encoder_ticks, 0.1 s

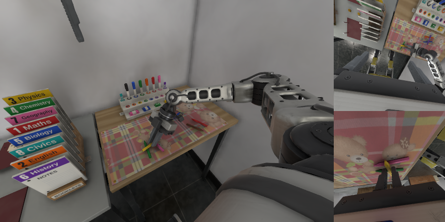R joints 68 63 -88 103 -70 57 -68, 399 -183 26, -6 58 -81, -99 -11 0, 13. L joints 131 1 -96 55 -53 109 -122, 433 -11 420, 0 0 -100, 0 -100 0, 110. Torso joints 337. Base. Head -36 40. Camera 109 -49 459, 62 -45 -64, -58 -81 0
2820,2761,1049,3225,1250,2701,1275,13,3540,2059,954,2669,1451,3287,657,110,337,0,0,2048,1643,2503

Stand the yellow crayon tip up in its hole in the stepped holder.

2821,2761,1049,3225,1250,2701,1275,7,3539,2059,954,2669,1451,3287,657,110,337,0,0,2048,1642,2502
